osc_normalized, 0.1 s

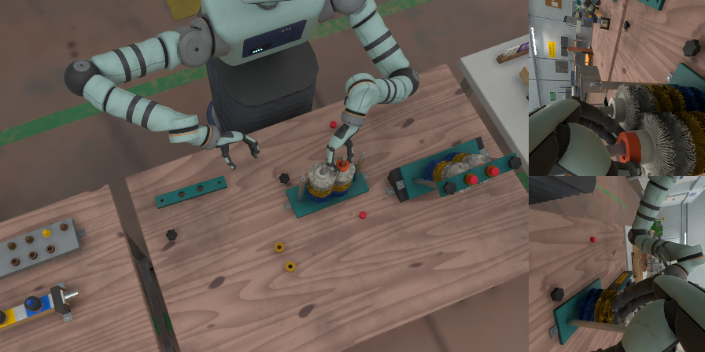R 439 -211 192, 56 17 -81, -21 98 6, 51, tips 13 8 105, 18 71 106, 3 71 106. L 542 39 175, 58 7 -81, -21 98 -6, 32, tips 13 -21 105, 18 -64 106, 3 -67 105. Base. Camera 1036 -366 1525, -37 13 -92, 37 93 -1

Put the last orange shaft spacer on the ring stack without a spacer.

[0.001, -0.028, -0.003, -0.006, 0.014, -0.065, -0.28, 0.000, 0.000, 0.000, 0.000, 0.000, 0.000, 0.000, 0.000, 0.000, 0.000, 0.001, 0.013, 0.000, 0.000, 0.000, 0.20, -0.001, 0.013, -0.005, -0.001, -0.016, 0.000, 0.000, -0.011, 0.000, 0.000, 0.000, 0.000]
